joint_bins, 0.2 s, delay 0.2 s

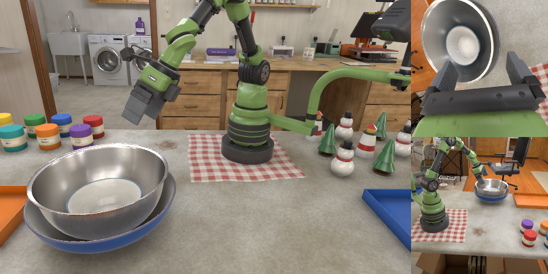R joints -4 29 100 -45 35 -97, 393 -25 227, 42 -27 -87, -81 -53 -23, 94. Camera 714 469 426, -67 -62 -40, -69 73 2

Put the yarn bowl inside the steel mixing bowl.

128 128 128 128 128 128 255
